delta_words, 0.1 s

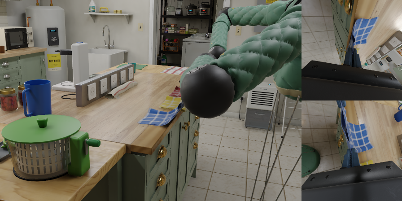R 213 345 1393, -57 74 -36, -82 -49 30, 3. L 159 346 1240, -27 79 56, -82 -49 29, 3. Base. Camera 1400, 1 28 96, 100 -2 0

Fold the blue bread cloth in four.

R right 2 up 18 near 1 tipnear 2 tipright 6 close 3 L right 2 up 18 near 1 tipnear 2 tipright 6 close 3 B500500500
